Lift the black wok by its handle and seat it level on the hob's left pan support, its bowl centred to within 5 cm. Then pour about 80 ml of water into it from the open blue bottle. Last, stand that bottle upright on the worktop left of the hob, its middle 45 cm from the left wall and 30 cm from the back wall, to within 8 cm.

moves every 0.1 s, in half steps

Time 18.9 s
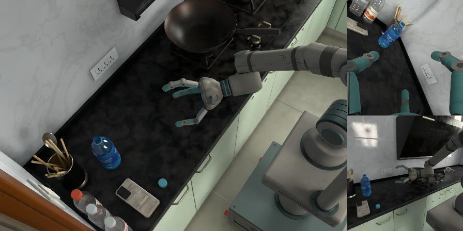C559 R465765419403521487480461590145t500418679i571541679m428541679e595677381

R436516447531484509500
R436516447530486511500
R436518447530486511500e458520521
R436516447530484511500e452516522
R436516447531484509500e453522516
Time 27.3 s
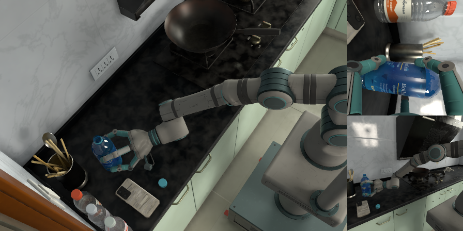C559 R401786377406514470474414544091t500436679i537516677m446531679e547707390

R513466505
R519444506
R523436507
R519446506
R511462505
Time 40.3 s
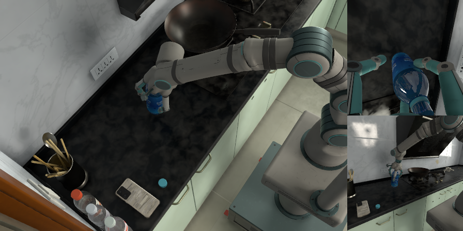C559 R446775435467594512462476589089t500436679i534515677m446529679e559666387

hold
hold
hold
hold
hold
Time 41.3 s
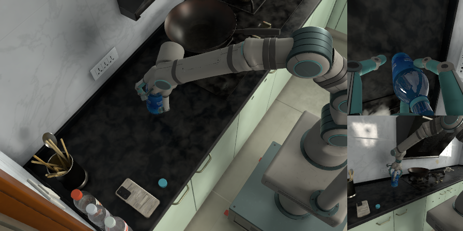C559 R446775435467594512462476589089t500436679i534515677m446529679e559666387

hold
hold
hold
hold
hold
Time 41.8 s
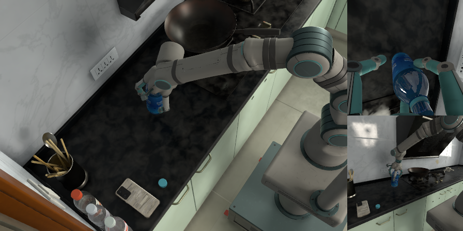C559 R446775435467594512462476589089t500436679i534515677m446529679e559666387

hold
hold
hold
hold
hold
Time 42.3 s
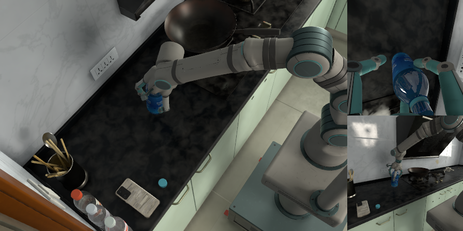C559 R446775435467594512462476589089t500436679i534515677m446529679e559666387

hold
R498504502499500494500
R496508501499500487500
R495514503498500483500
R493514503498500483500
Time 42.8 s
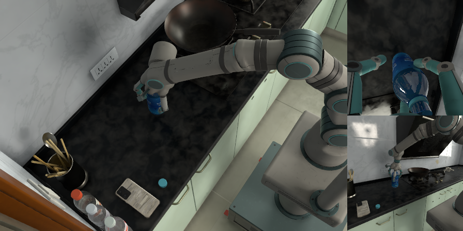C559 R445777436476597510460481590089t500436679i534515677m446529679e554668388

R496520501498500489500
R498518500
R500510500
hold
hold
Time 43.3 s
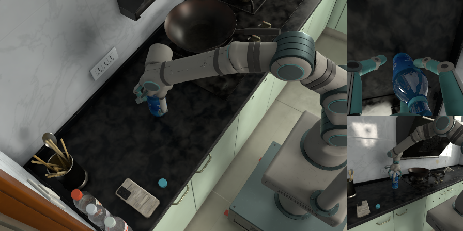C559 R445780436479597510460482590089t500436679i534515677m446529679e550671389

hold
hold
hold
R502502500
hold
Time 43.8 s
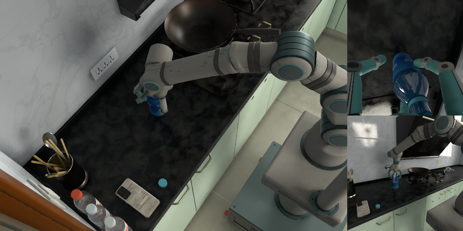C559 R445780436479597510460482590089t500436679i534515677m446529679e551671389

hold
hold
hold
hold
Rt500497500i500505501m504500500
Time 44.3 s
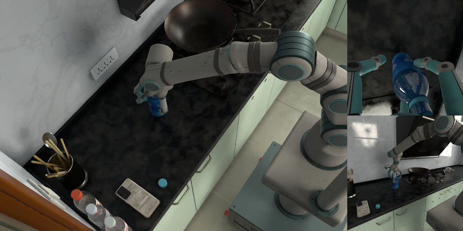C559 R445780436479597510460482590089t500436679i534515677m446529679e551671389

Rt500489500i519515503m493506500
Rt500483500i534524503m484511500
Rt500485500i534521501m482511500
Rm488508500
hold
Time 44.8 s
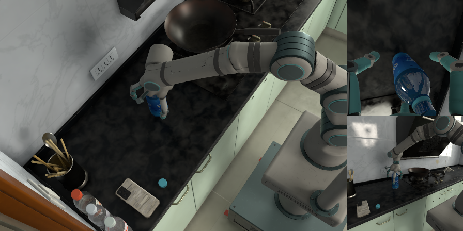C559 R445781436479597510460482590144t500418679i570540680m429541679e551671389

hold
hold
hold
hold
hold
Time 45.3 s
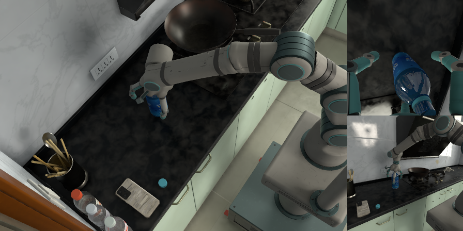C559 R445781436479597510460482590145t500418679i571541679m429541679e551671389

R503490507499502504500
R505480515495502511500
R505474522493502521500
R507474524490504526500
R506480518489504530500
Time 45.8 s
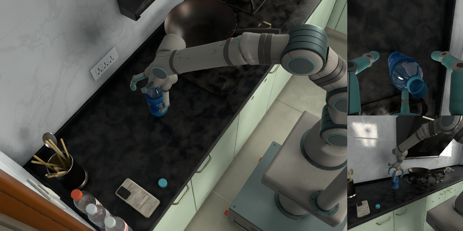C559 R446775441463593505465481592145t500418679i572541679m428542679e557667391

R506492510489504532500
R507500506489506532500
R507502504489506532500
R506502501489504532500
R508504502489504532500
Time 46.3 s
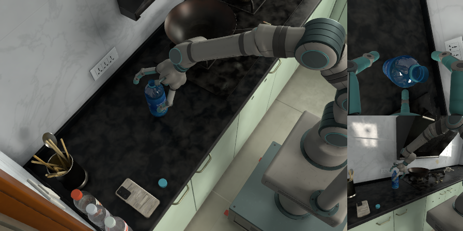C559 R446775441436577498476482595145t500418679i572541679m428542679e566665392

R509504504489504530500
R509506504489504530500e526522512
R510506502489504532500
R512506503489504532500
R513506505488504534500
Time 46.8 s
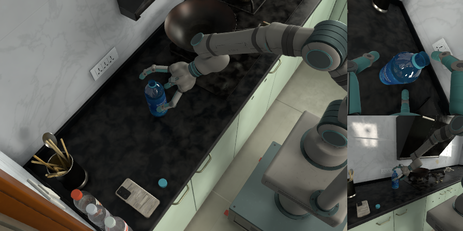C559 R449776443416554495486486598146t500418679i572541679m428542679e573670396

R513508505488504534500
R513508505488504534500
R511510505488502534500
R503518503488502536500
R494528501488504536500
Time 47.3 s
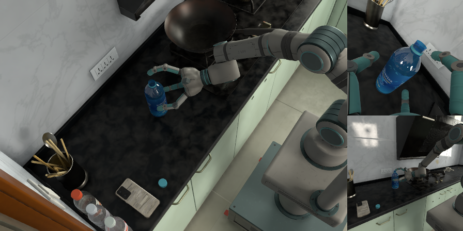C559 R450779444403525495493494600146t500418679i572541679m428542679e574681402

R484536500491504533500
R476540499491504529500
R478534499493504521500
R484526498495502515500
R491514496
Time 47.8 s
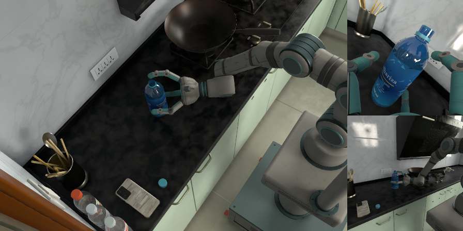C559 R445787444400505497497500600146t500418679i572541679m428542679e566696410

R497506497499500504500
R500498500
hold
Rt500505500i498499500m502499500
Rt500506500i496498500m503498500
hold
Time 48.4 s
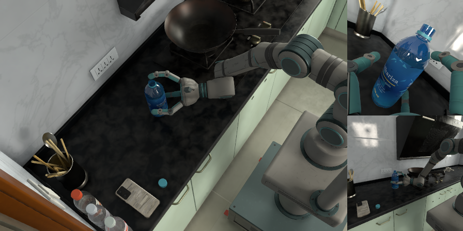C559 R445786444400503497497500600141t500422679i570540679m430541679e566698411

Ri496498500m503498500
Ri496498500m503498500
Ri496498500m503498500
Rt500501500i496498500m503498500
Rt500502500i496498500m503498500
Rt500503500i496498500m503498500
Rt500503500i496498500m503498500
Rt500503500i496497500m504498500
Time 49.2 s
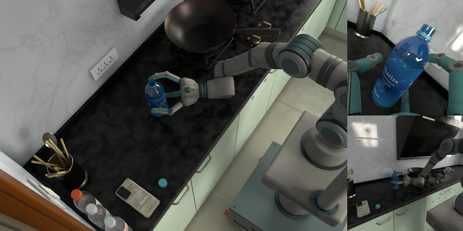C559 R445786444400503497497500600125t500427679i561535679m437536679e566698411

Rt500503500i496497500
Rt500498500i496497500m504498500
Ri496498500m504498500
Ri496498500m504498500
Ri501500500m504497500
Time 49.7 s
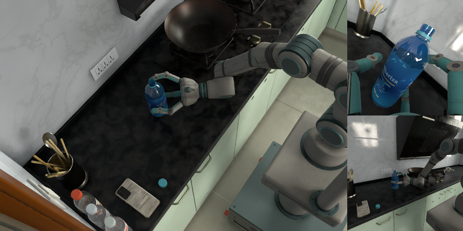C559 R445786444400503497497500600119t500426679i556533679m441534679e566698411

Ri501501500m504497500
Rm504497500
Rt500502500i498499500m501499500
Rt500506500i492495499m505497499
Rt500512499i486492498m511493498
